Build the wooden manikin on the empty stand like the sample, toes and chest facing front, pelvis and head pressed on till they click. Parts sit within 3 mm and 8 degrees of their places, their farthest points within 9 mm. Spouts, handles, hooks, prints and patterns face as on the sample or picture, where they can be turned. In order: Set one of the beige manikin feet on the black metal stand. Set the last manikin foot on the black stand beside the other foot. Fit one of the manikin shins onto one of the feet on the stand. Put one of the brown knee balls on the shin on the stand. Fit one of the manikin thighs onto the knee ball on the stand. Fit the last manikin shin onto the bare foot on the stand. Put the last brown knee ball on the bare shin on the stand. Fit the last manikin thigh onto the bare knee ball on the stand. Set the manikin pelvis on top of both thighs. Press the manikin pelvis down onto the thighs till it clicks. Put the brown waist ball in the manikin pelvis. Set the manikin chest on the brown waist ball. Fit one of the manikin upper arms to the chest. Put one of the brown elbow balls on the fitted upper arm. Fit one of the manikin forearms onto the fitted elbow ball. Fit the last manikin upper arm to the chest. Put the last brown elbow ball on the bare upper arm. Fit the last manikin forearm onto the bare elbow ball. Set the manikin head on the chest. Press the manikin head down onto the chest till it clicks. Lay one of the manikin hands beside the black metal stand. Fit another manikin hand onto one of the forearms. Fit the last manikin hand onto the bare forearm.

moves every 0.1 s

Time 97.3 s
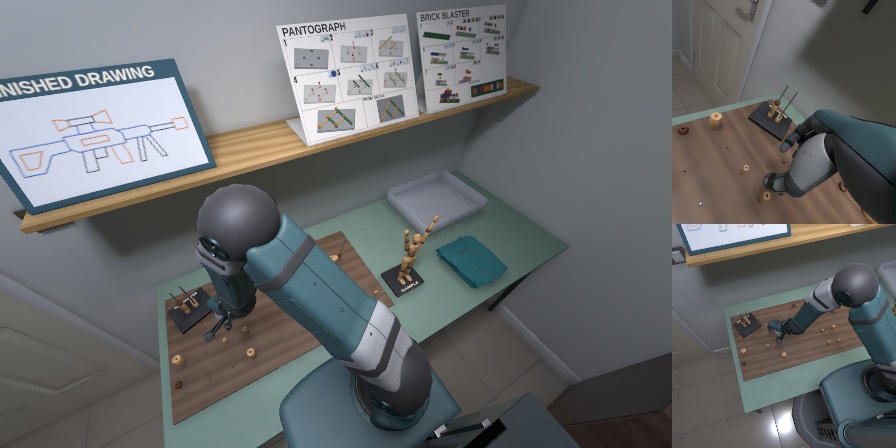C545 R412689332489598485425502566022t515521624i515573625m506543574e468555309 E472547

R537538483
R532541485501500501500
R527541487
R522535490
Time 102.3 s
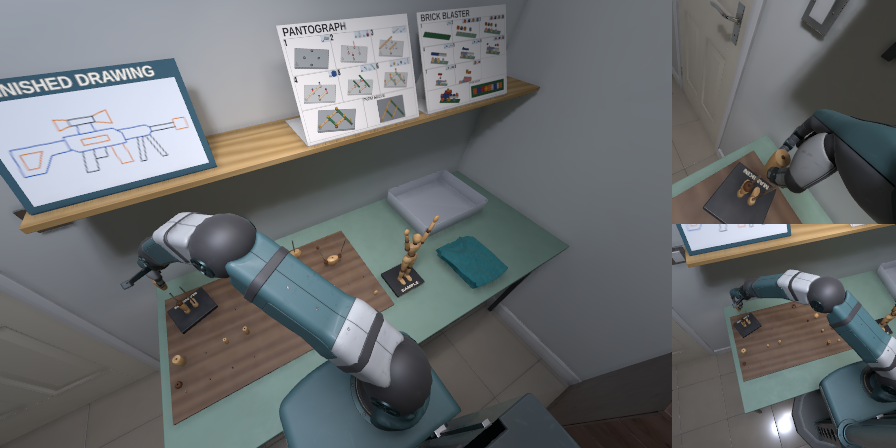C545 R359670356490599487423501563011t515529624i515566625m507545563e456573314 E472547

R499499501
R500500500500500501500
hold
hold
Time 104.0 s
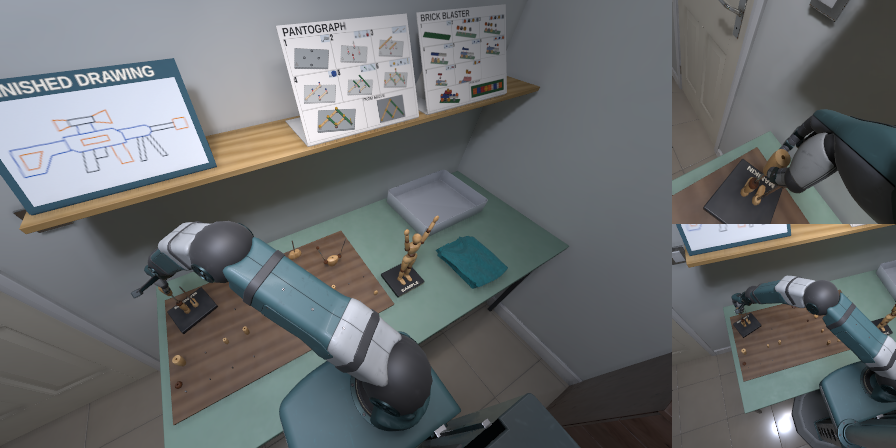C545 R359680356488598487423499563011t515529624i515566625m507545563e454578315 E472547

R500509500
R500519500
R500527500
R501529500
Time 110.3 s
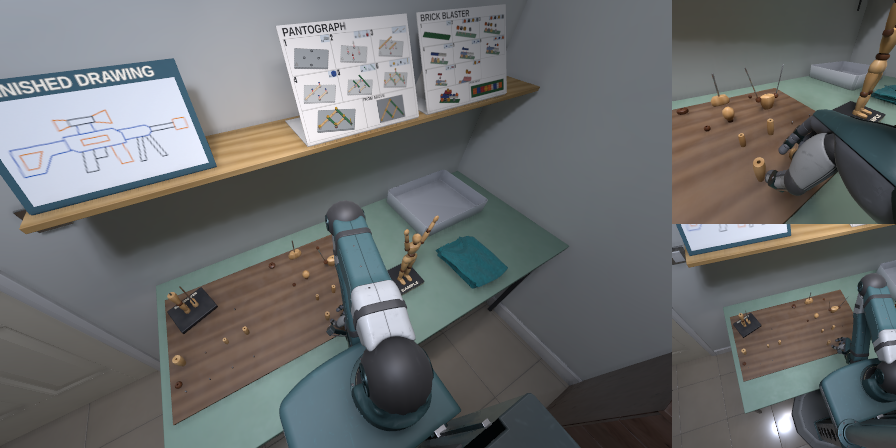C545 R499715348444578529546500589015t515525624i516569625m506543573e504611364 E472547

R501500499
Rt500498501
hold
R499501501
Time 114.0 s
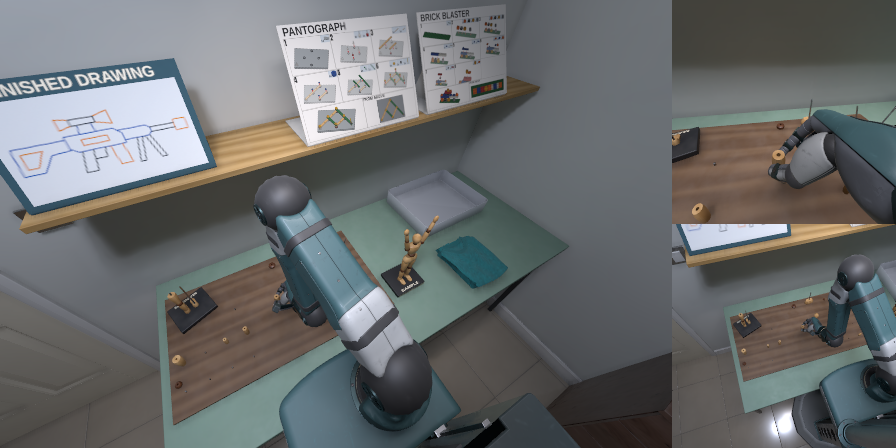C545 R446696355436577499499500600005t515534624i515564625m507544563e475572338 E472547

R450480505500491500500
R450481505500492500500
R450481505500492500500
R450481505500493500500
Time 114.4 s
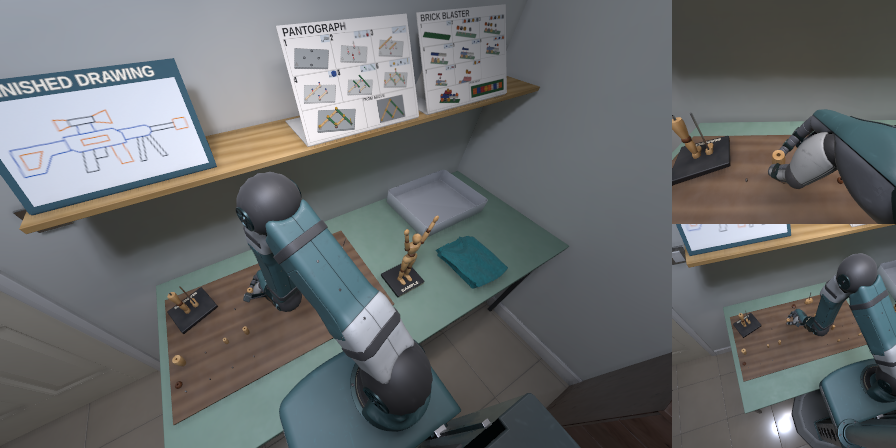C545 R425688357437577491487500599005t515534624i515564625m507544563e473563327 E472547

R450481504500494500500
R450481504500494500500
R450481505500494500500
R451480505500495500500
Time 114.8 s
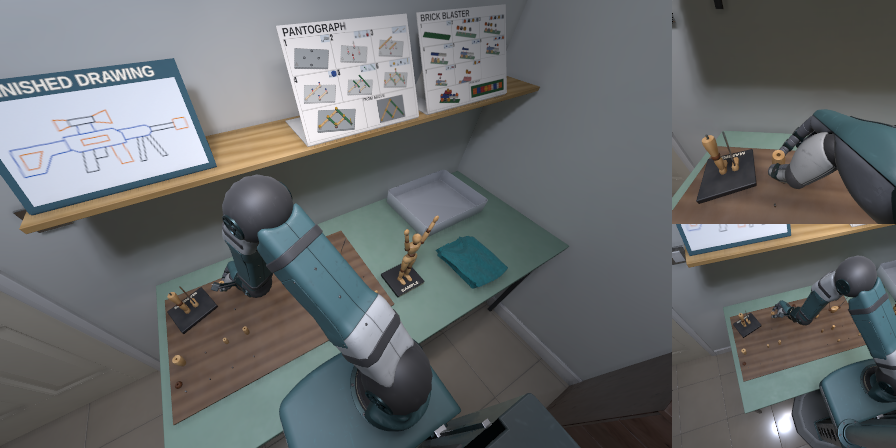C545 R403680359438577486478500598005t515534624i515564625m507544563e471560321 E472547

R451481505500495501500
R451481505500496501500
R450481505500496500500
R452481505500496500500
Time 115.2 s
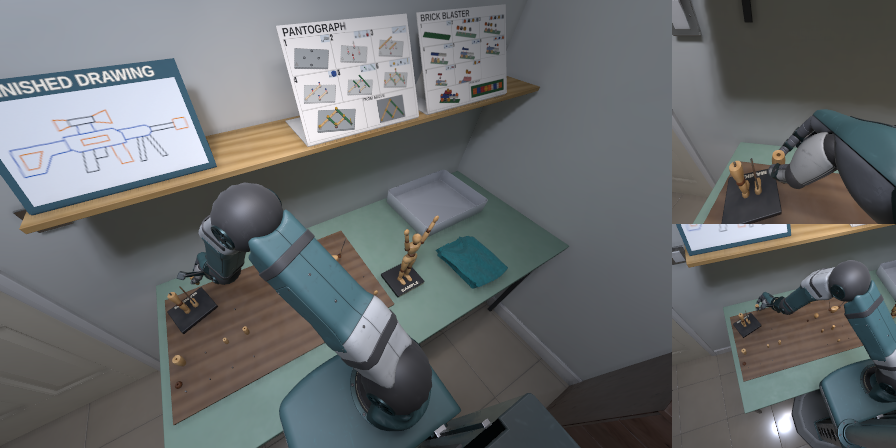C545 R382672361439577481471501596005t515534624i515564625m507544563e467561317 E472547

R454482504500496500500
R460485504500497500500
R468487503500498501500
R480492502500499501500
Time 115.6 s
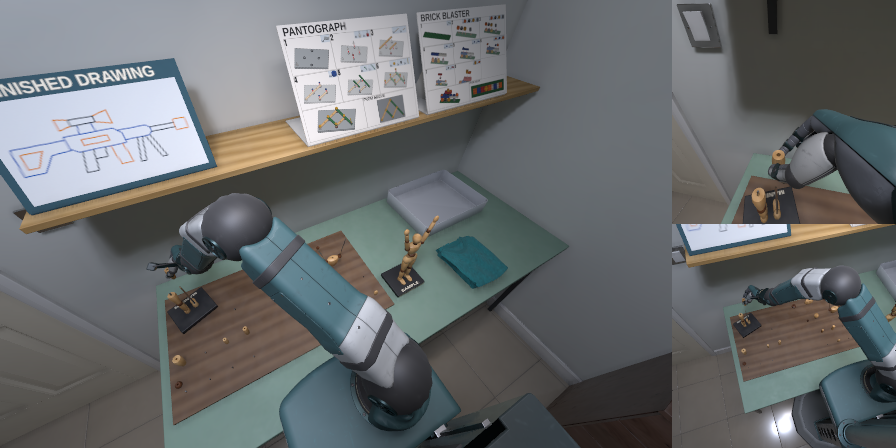C545 R366666363440577479468501595005t515534624i515564625m507544563e464564316 E472547

R492496501
hold
hold
R500500500
R500504500
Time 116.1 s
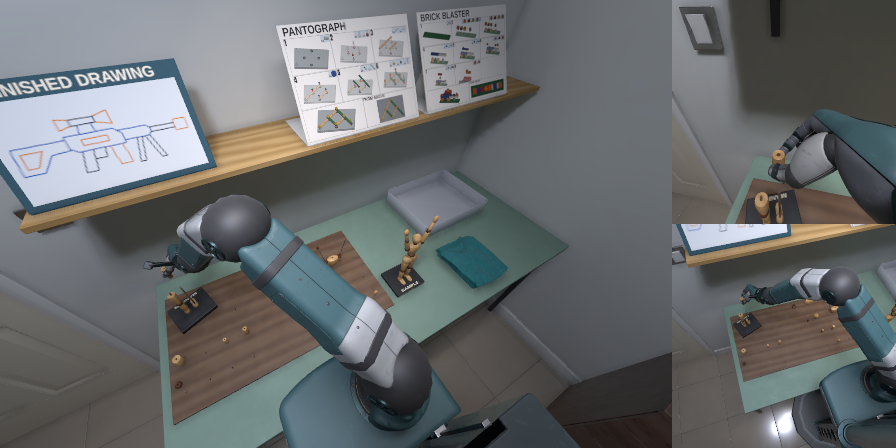C545 R365666363439577479467501595005t515534624i515564625m507544563e463565316 E472547

R500510500501499500500
R500515500
R501517499501499500500
R501517499
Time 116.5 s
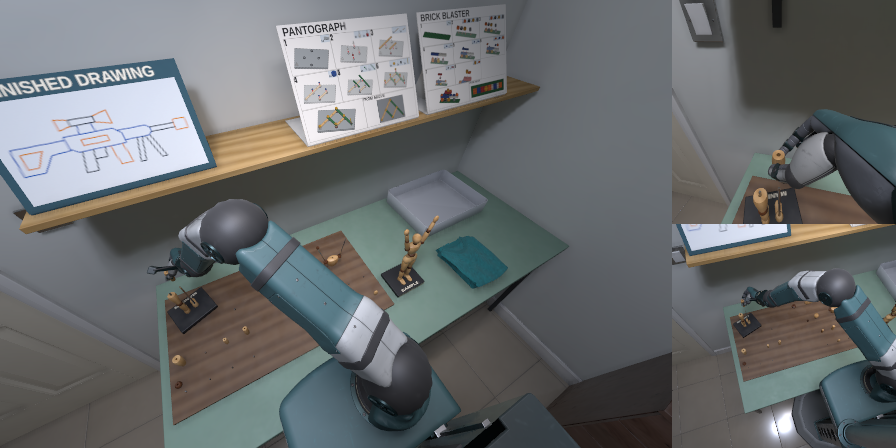C545 R365671363440577479467500594005t515534624i515564625m507544563e461568317 E472547

R501518499
R500516500501500500500
R500514500
R500510500
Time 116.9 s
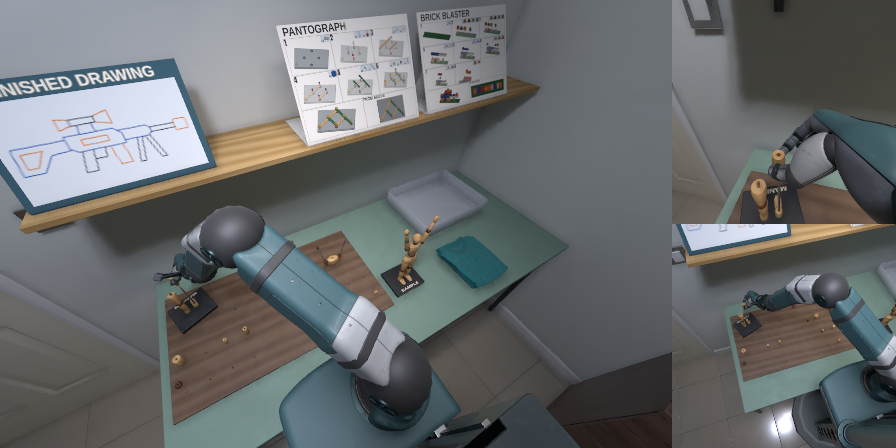C545 R365678362440577479466499594005t515534624i515564625m507544563e459573318 E472547

R501508500500500500500
R501505500
R500504500
R500503500
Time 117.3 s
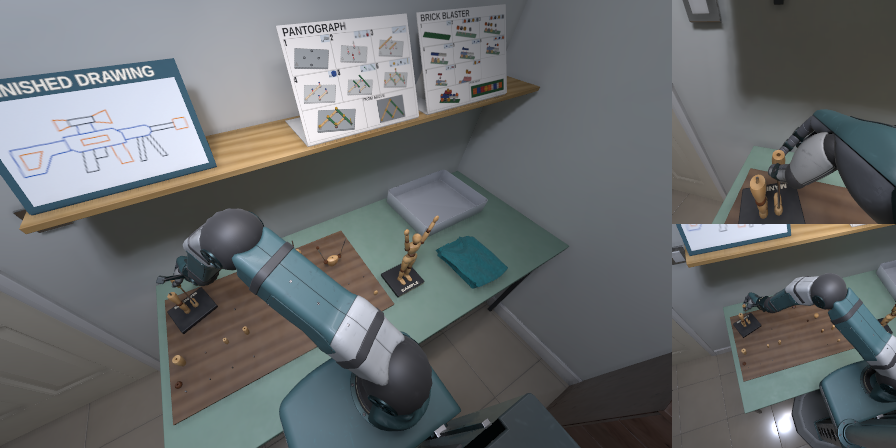C545 R365681362440577479466499594005t515534624i515564625m507544563e458575319 E472547

R500504500
hold
R501502500
hold
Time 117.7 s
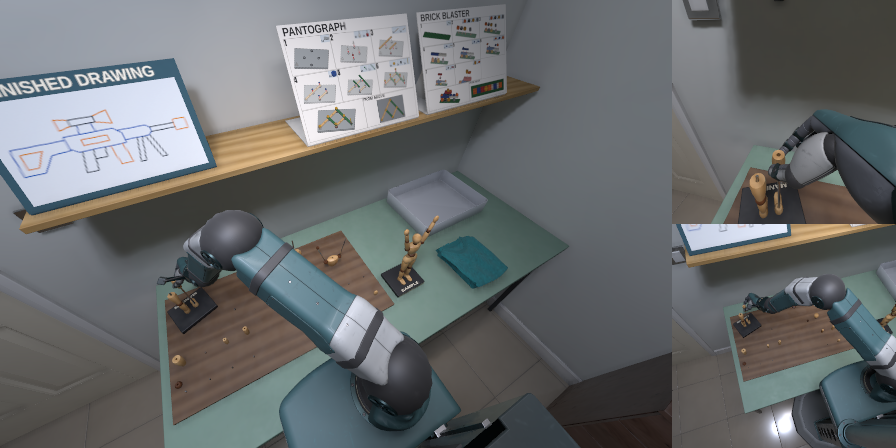C545 R365682362440577479466499594005t515534624i515564625m507544563e457576319 E472547

hold
R500500500
R500505500
R500514500500499499500
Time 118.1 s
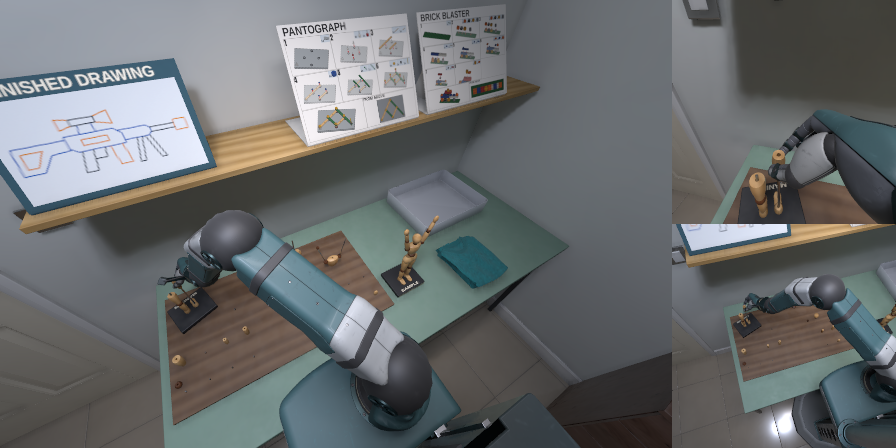C545 R365683362440577479466499594005t515534624i515564625m507544563e457576319 E472547

R499523500
R499530500500500499500
R500534500t500509497m500501500
R501534501
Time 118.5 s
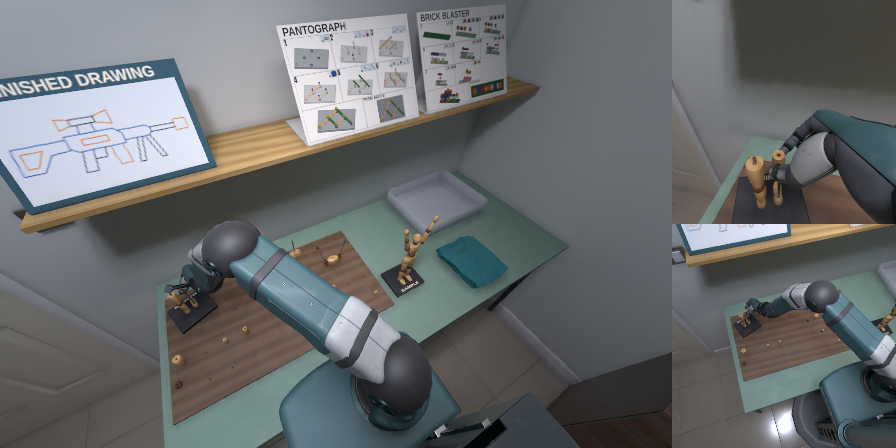C545 R365695362441578479465499594005t515534624i515564625m507545563e454585321 E472547

R501534501
R501533500
R500530500
R500523500
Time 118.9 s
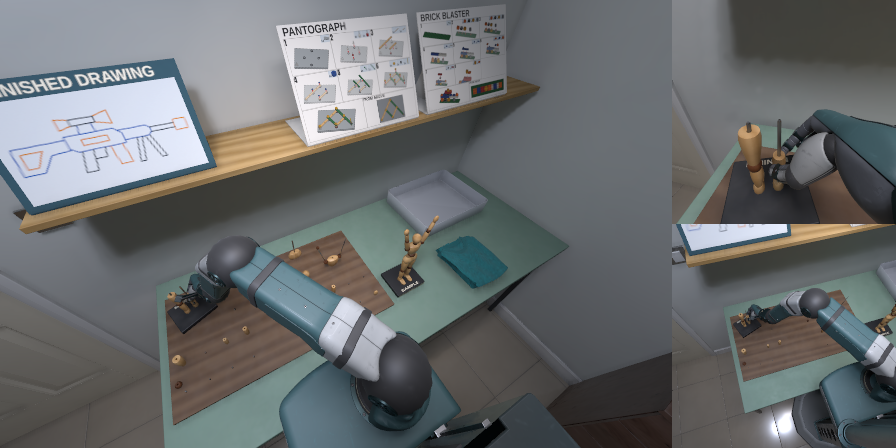C545 R365709362441578479465499594005t514534624i515564625m507545563e451597323 E472547

R501515500
hold
hold
hold
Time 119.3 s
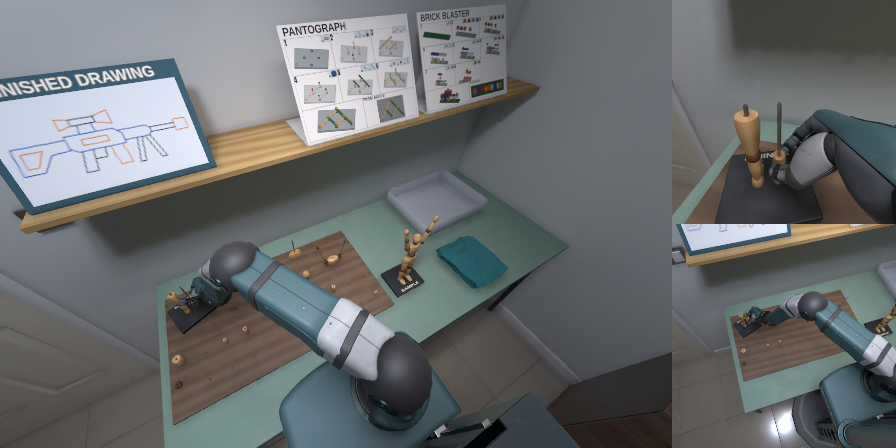C545 R365713362441578479465499594005t514534624i515564625m507545563e450600323 E472547

Rt501507498i501493498
Rt500502500i500498500
Rt500499500i500501500
Rt500497500i500503500
Rt500495500i500505500
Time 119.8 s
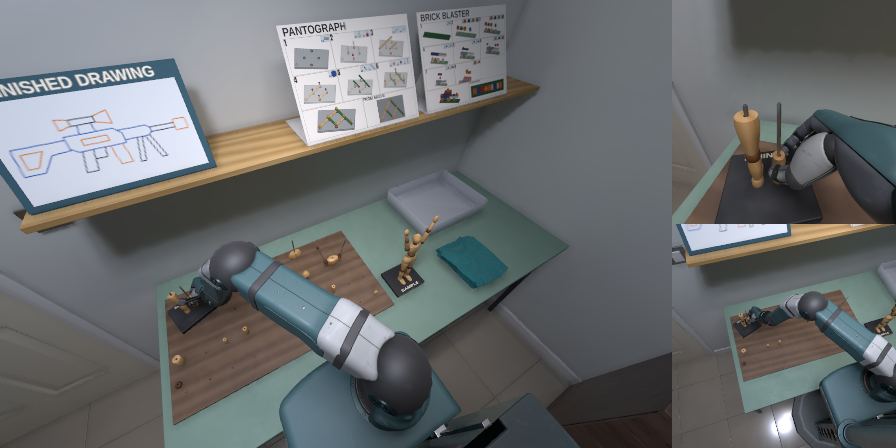C545 R365713362441578479465499594008t514532624i515566625m507545563e450600323 E472547

Rt501491500i500507500m500499505
Ri500503500m500499506
Rm500500506
Rm499500506
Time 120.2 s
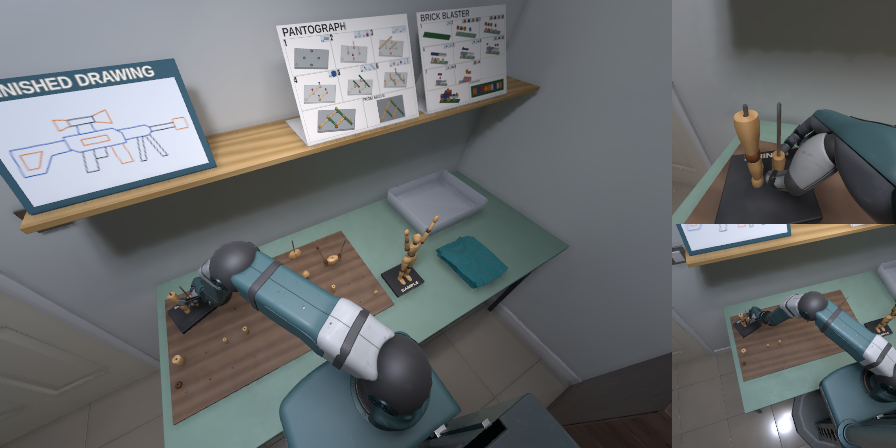C545 R365713362441578479465499594018t515524624i515571625m507544569e450600323 E472547

Rm499499505
R501499501m500500502
R508494503500501500500m500500502
R515486502
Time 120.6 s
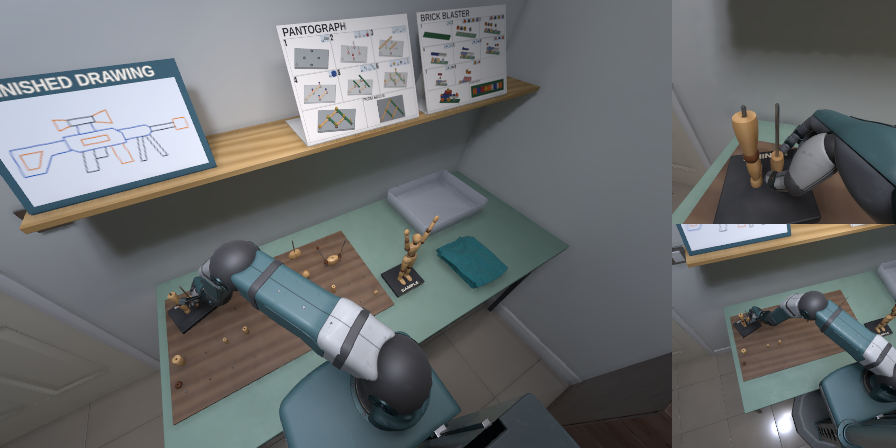C545 R367712363441578479466499594018t515524624i515571625m506544573e451599323 E472547

R520477494501499498500
R522472484503496496500
R522469473504492494500
R520469465505489492500
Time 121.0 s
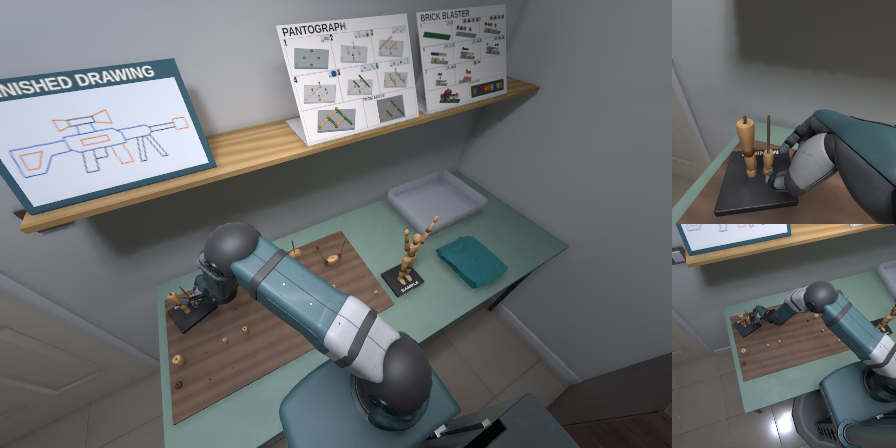C545 R376701357446582480461497592018t515524624i515571625m506544574e454583321 E472547

R516474461506486491500
R513481460507485490500
R509487462507484490500
R505492464507484491500
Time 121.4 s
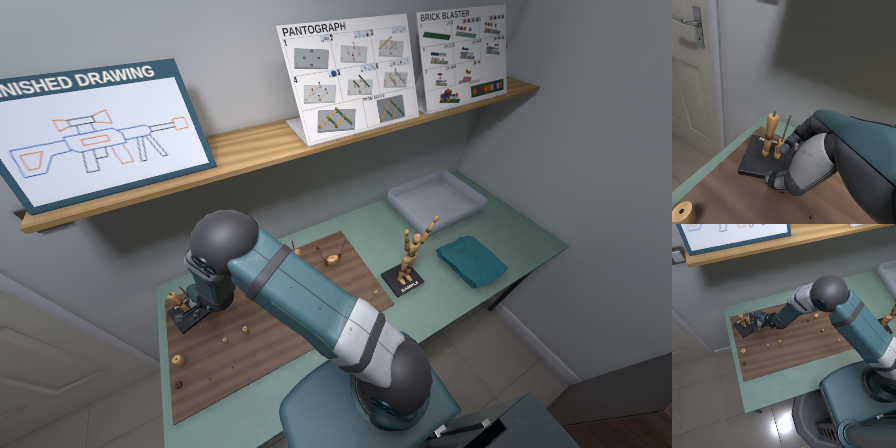C545 R383692342462590479442495582018t515524624i515571625m506544574e458570313 E472547

R503496465507484491500
R501498467507484491500
R501499467507484491500
R500500467507484492500
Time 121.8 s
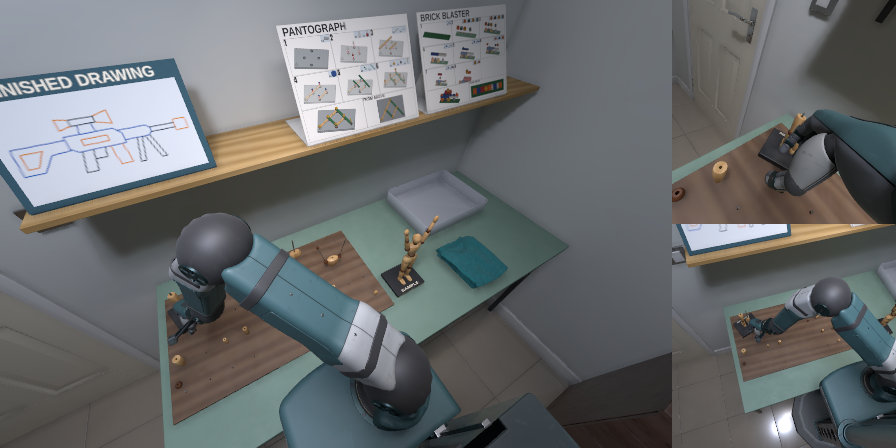C545 R384691328479596482424495565018t515524624i515571625m506544574e458565306 E472547

R499503468506484493500
R498507469506484493500
R496513470507483493500
R494519471507483493500
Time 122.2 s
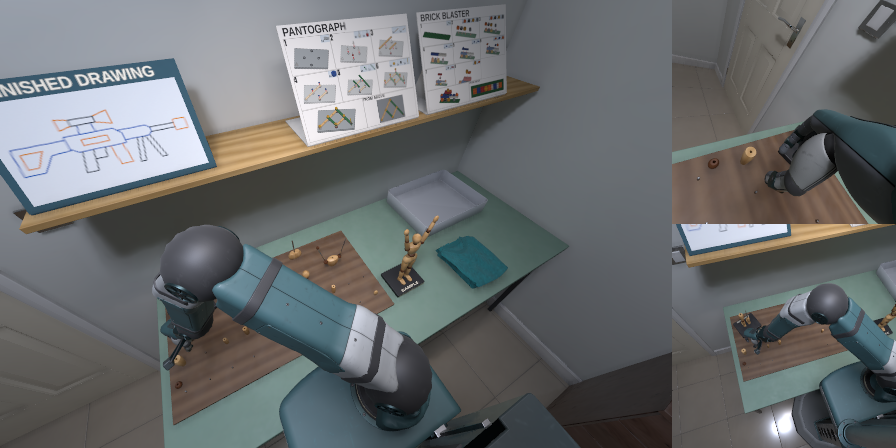C545 R384695315492599488410498544018t515524624i515571625m506544574e456566300 E472547

R490529472506484494500
R486538473506485495500
R484544478505487495500
R483544485503490497500
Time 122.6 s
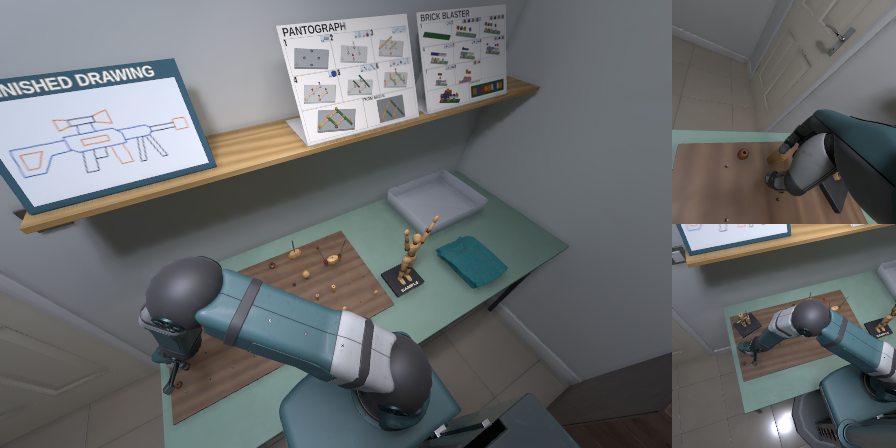C545 R380707306502600496403503525018t515524624i515571625m506544574e447578296 E472547

R486537490502494498500
R489528494501496499500
R494515497501498500500
hold
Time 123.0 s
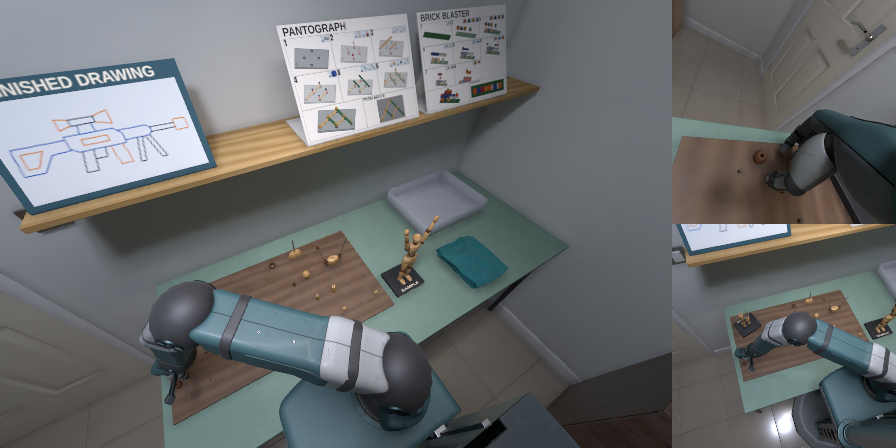C545 R375722302506600499402506517018t515524624i515571625m506544574e442591295 E472547

hold
hold
hold
R499504494500499500500
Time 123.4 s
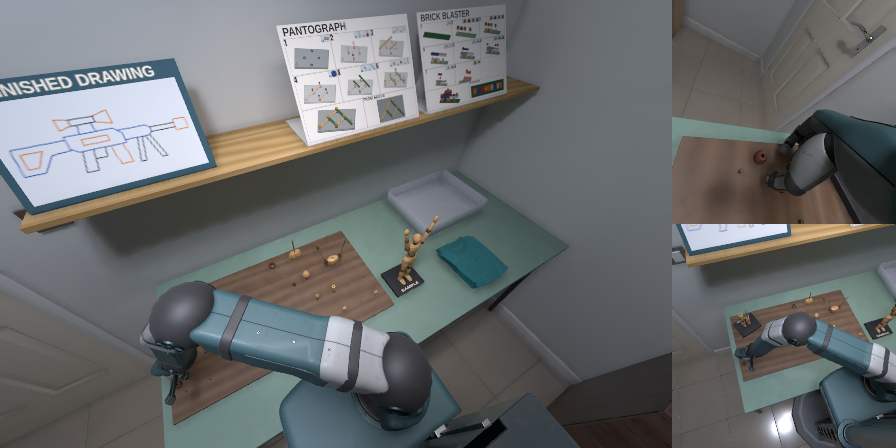C545 R375722302505600499402505517018t515524624i515571625m506544574e442591295 E472547

R499509488500498500500
R498512487500498500500
R498511490500498500500
R500507494
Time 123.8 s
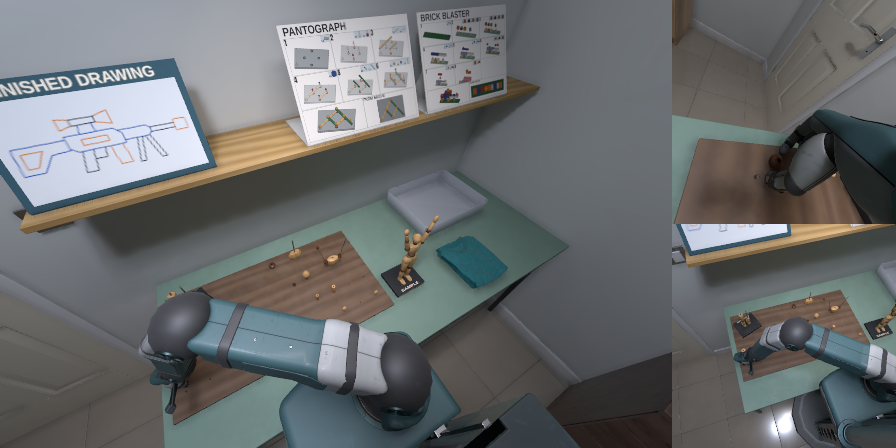C545 R374727298506600499401506513018t515524624i515570625m506544574e441595292 E472547

hold
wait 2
Rt500504500i500497500
hold
Rt500504500i500496500
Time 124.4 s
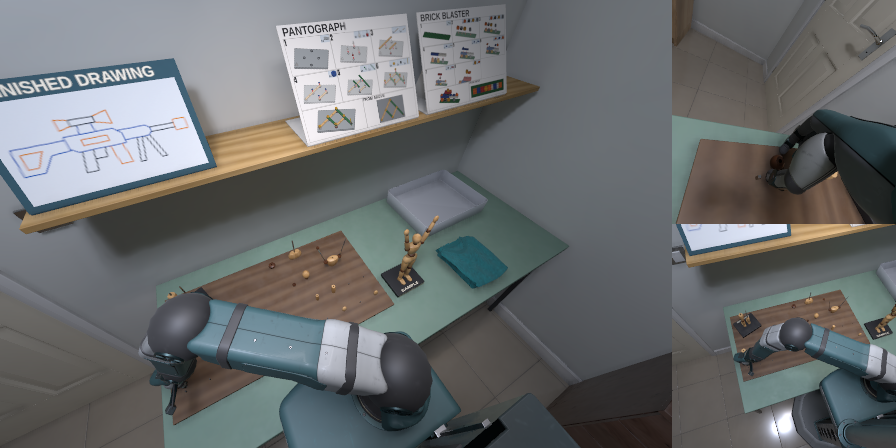C545 R374727297505600499401505513015t515527624i515570625m506544574e441595292 E472547

R500501500500500500500t500503500i500496500
Rt500503500i500495500
Rt500503500i501500500
Rt500503500
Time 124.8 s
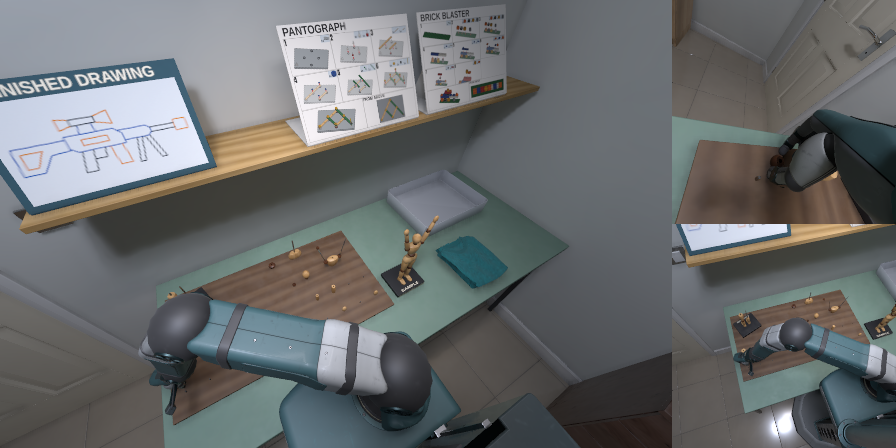C545 R374727297505600499401505514011t515530624i515569626m506544574e441595292 E472547

Rt500503500
Rt500503500
Rt500499500i500498500
Rt500503499i500494499m500500499
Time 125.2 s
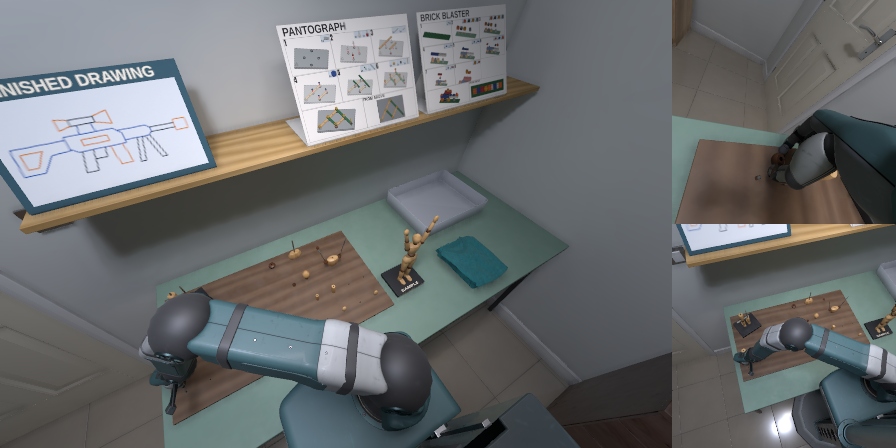C545 R374727297505600499401505514009t515532624i515569625m506544574e441595292 E472547

Rt500507498i501490498m500500497
Rt500508498i501490498
Rt501507498i501491498m500500497
R501495500t501507498m500500497
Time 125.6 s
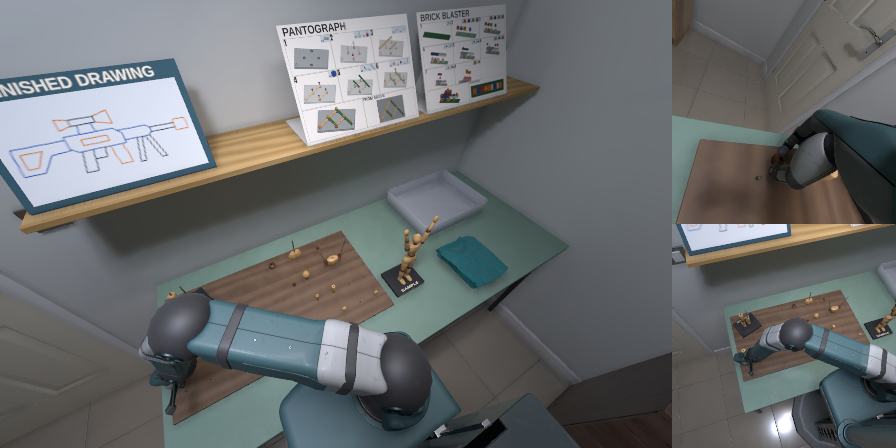C545 R374727297505600499401505513005t515534623i516565625m506544570e441595292 E472547

R502486501m500500497
R507479507500501500500t501508498m500500497
R518478516500504500500m500500497
R527480525500506500500
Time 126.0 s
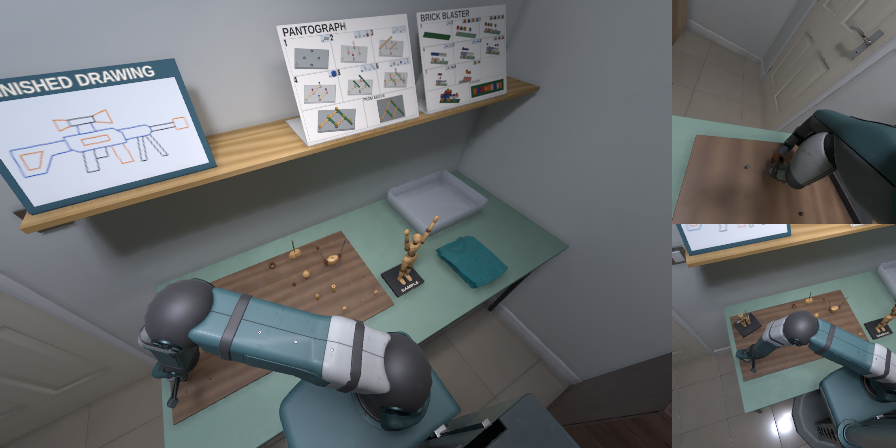C545 R379719302505600499402505517005t515535624i516565625m506544567e443587294 E472547

R532480530500507500500i501492498m500500497
R534482534500508500500
R534485537500509499500
R533489540500510499500m500501498
